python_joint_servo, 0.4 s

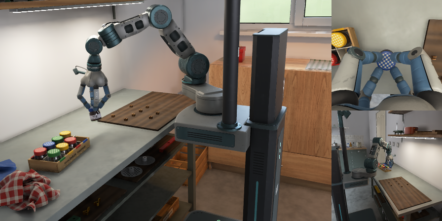R joints 40 -84 28 89 9 57 170, 534 181 143, 12 0 -99, -69 -72 -8, 30, tips 0 -25 156, 24 0 155, 0 24 156, -25 0 156. Torso joints 576. Base. Camera -393 1319 592, 43 -84 -32, -90 -44 -3
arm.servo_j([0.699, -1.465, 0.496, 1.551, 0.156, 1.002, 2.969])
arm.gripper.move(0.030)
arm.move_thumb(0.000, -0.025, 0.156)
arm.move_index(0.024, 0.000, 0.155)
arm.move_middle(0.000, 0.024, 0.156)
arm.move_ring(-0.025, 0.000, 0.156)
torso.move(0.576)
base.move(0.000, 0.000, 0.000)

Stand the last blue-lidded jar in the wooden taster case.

arm.servo_j([0.476, -1.388, 0.598, 1.394, 0.166, 1.052, 2.990])
arm.gripper.move(0.015)
arm.move_thumb(0.000, -0.016, 0.152)
arm.move_index(0.010, -0.001, 0.149)
arm.move_middle(0.001, 0.010, 0.150)
arm.move_ring(-0.011, -0.001, 0.150)
